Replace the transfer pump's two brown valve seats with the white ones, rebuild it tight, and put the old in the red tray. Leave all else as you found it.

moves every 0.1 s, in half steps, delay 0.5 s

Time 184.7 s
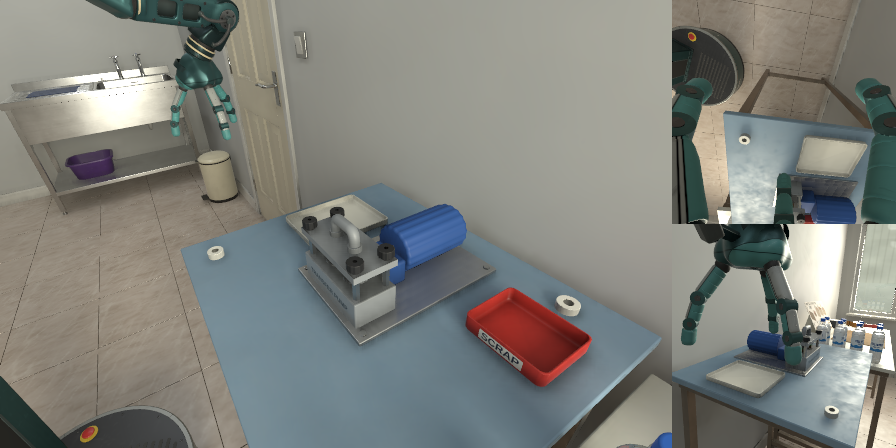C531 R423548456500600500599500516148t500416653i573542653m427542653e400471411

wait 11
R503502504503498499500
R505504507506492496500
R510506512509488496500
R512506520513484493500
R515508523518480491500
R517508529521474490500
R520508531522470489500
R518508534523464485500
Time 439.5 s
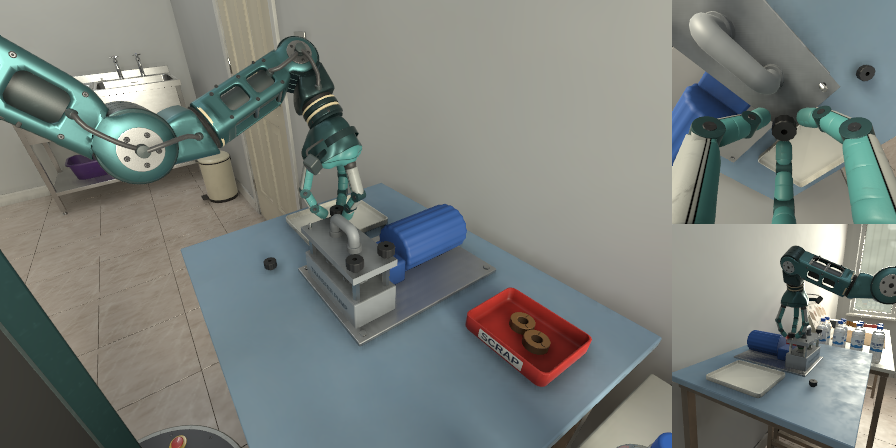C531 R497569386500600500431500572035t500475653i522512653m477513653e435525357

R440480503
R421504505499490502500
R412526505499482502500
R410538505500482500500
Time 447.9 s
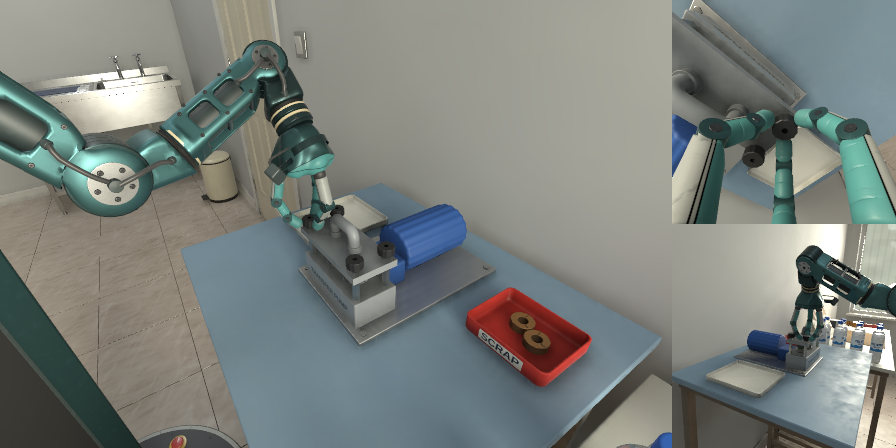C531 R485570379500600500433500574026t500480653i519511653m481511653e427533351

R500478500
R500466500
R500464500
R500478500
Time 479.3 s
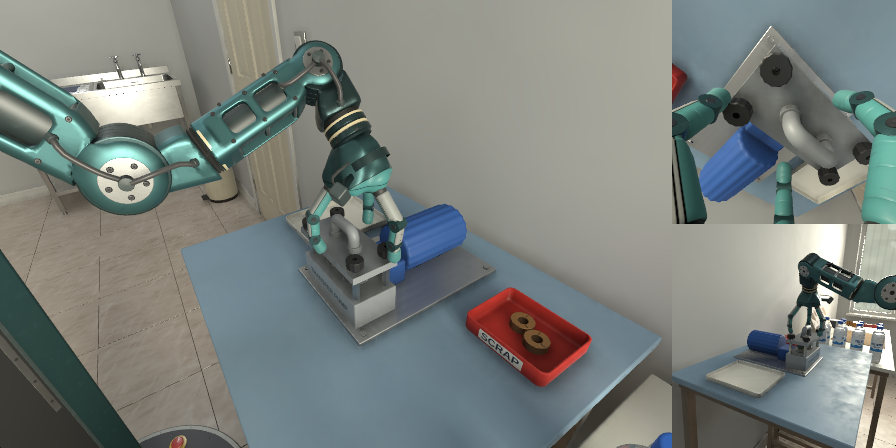C531 R505570362500600500431500572110t500433652i554531652m446531653e437530345

R542504497t500499500
R527500473t500498500
R511496461t500497500
R490498459t500496500
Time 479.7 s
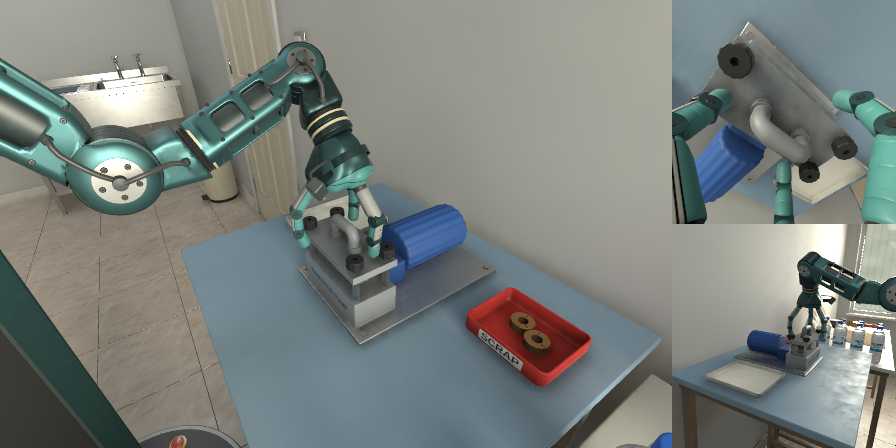C531 R500570368499600499433500574107t500439652i554531652m446531653e435530347

R469500464
R459502484
R457500505
R467500526t500505500
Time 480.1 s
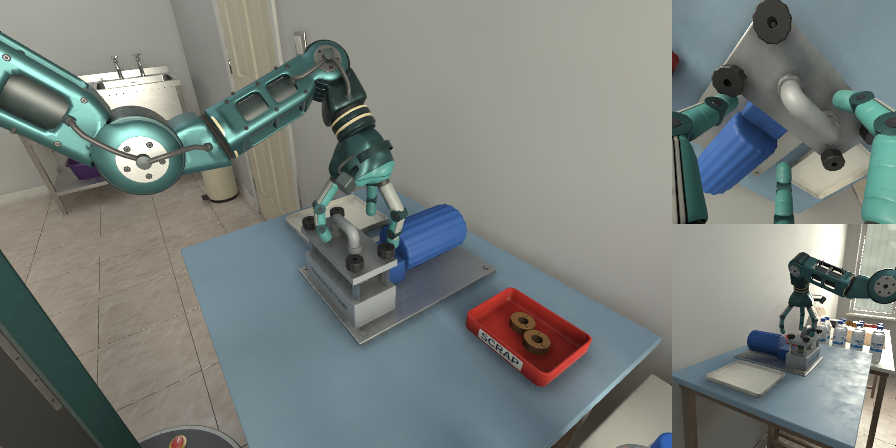C531 R509570369499600500431500572105t500441653i554531652m446531653e441526349

R482500540t500507500
R503500547t500509500
R526500545t500509500
R544500527t500504500
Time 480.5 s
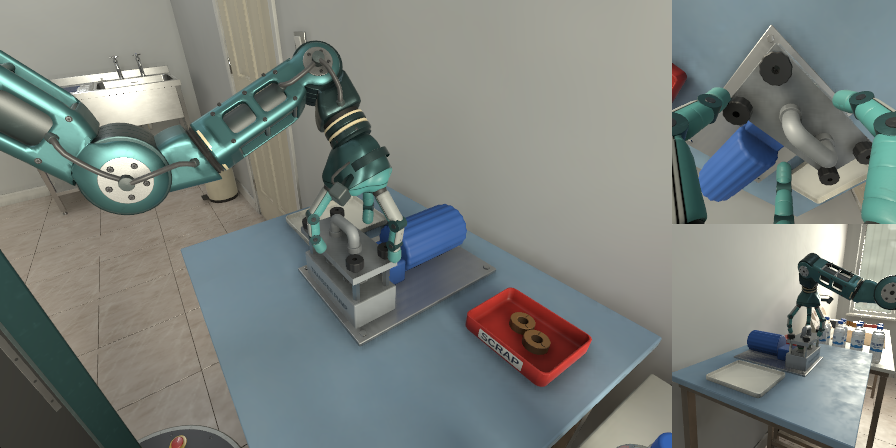C531 R505570363500600500431500572111t500433652i554531652m446531653e437530345

R542504497t500499500
R529500474t500497501
R510496463
R489498461t500496500
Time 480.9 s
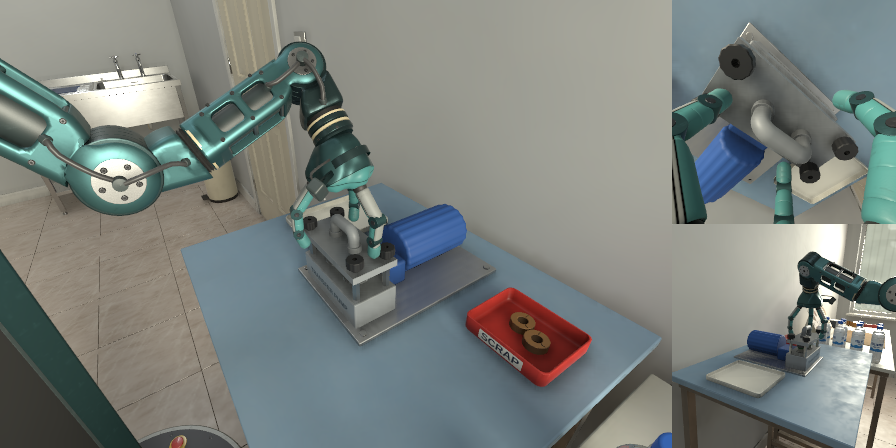C531 R500570367499600499433500574107t500438652i554531652m446531653e435530347

R471500465
R459500484
R457500505
R466500527t500505501
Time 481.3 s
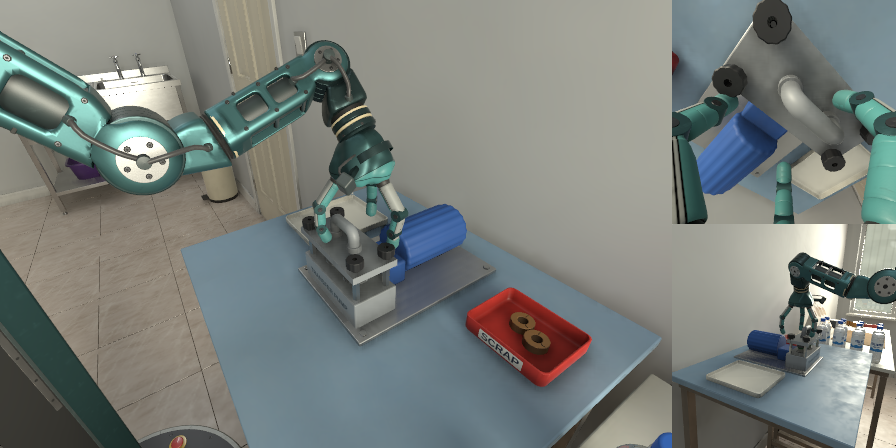C531 R509570369499600500431500572105t500441652i554531652m446531653e441526349

R481500542t500507501
R504500549t500510501
R524500550t500509501
R526500538t500504500
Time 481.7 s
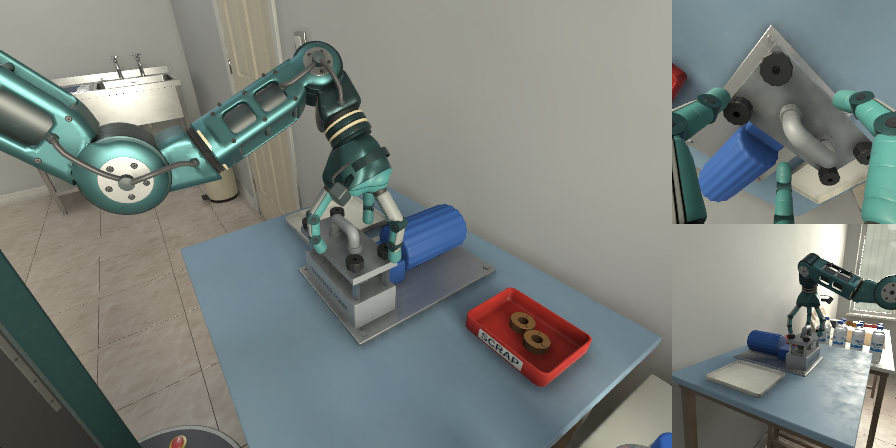C531 R505570363500600500431500572111t500433652i554531652m446531653e437530345

Rt500499500
R499500497t500497500
Rt500496500
hold
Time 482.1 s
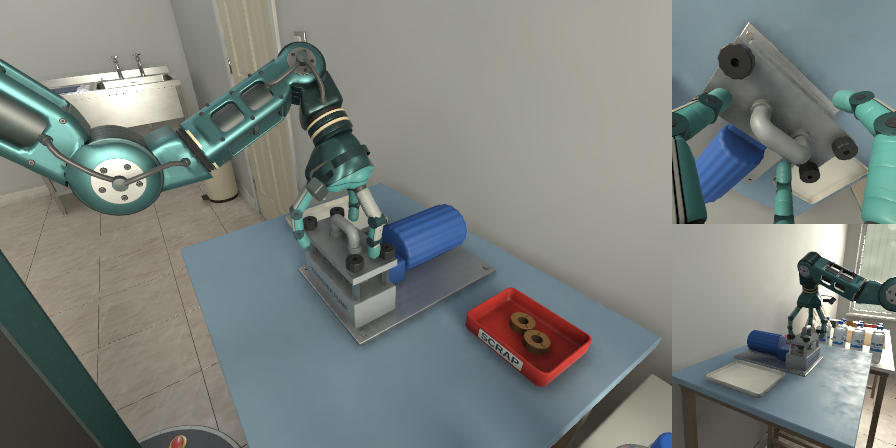C531 R500570368499600499433500574107t500439653i554531652m446531653e435530348

hold
R503504504
hold
R502500501
